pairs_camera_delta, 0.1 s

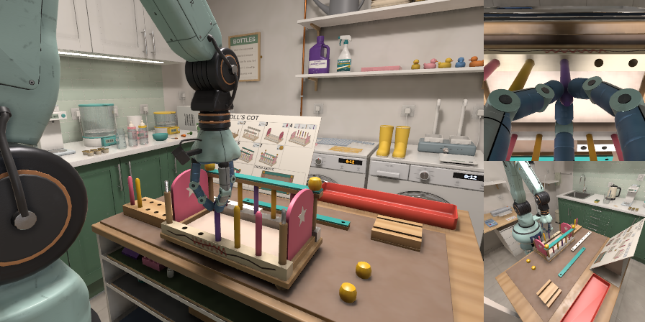R -49 84 553, 1 97 24, -44 -21 87, 7, tips 0 -10 146, 11 6 147, -11 6 146. Base. Camera 354, -1 -97 -24

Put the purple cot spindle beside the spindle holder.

position x=-1 y=-10 z=-3 grip=-7 thumb thumb_x=+0 thumb_y=+6 thumb_z=-3 index index_x=-9 index_y=-4 index_z=-5 middle middle_x=+9 middle_y=-4 middle_z=-5 | base forward=+0 left=+0 turn_left=+0.0
